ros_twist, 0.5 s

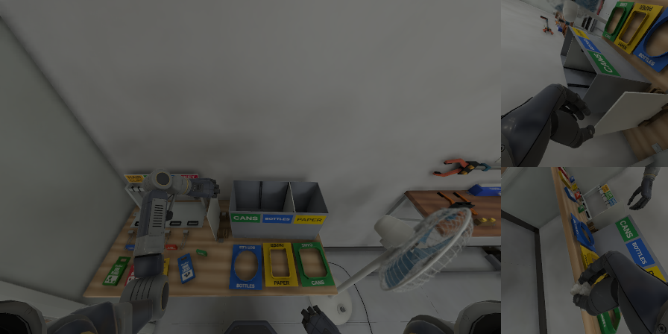R 190 -209 842, 44 0 -90, 55 79 27, 14, tips 16 27 125, 21 55 126, 4 57 126, -13 51 123, -28 51 109. L 565 178 1079, 51 0 -86, -1 100 0, 18, tips 15 -31 124, 21 -63 126, 4 -63 125, -13 -63 121, -28 -66 109. Base. Head 0 42. Camera 116 0 1649, 74 0 -67, 0 -100 0

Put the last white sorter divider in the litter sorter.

right_twist: {linear: {x: 0.000, y: 0.000, z: 0.000}, angular: {x: 0.00, y: 0.00, z: 0.00}}
right_gripper: {position: 0.000}
right_thumb: {thumb_x: 0.000, thumb_y: 0.000, thumb_z: 0.000}
right_index: {index_x: 0.000, index_y: 0.000, index_z: 0.000}
right_middle: {middle_x: 0.000, middle_y: 0.000, middle_z: 0.000}
right_ring: {ring_x: 0.000, ring_y: 0.000, ring_z: 0.000}
right_little: {little_x: 0.000, little_y: 0.000, little_z: 0.000}
left_twist: {linear: {x: 0.001, y: 0.002, z: -0.094}, angular: {x: 0.00, y: 0.00, z: 0.00}}
left_gripper: {position: 0.018}
left_thumb: {thumb_x: 0.000, thumb_y: 0.000, thumb_z: 0.000}
left_index: {index_x: 0.000, index_y: 0.000, index_z: 0.000}
left_middle: {middle_x: 0.000, middle_y: 0.000, middle_z: 0.000}
left_ring: {ring_x: 0.000, ring_y: 0.000, ring_z: 0.000}
left_little: {little_x: 0.000, little_y: 0.000, little_z: 0.000}
cmd_vel: {linear: {x: 0.000, y: 0.000}, angular: {z: 0.000}}
head: {pan: 0.00, tilt: 0.00}
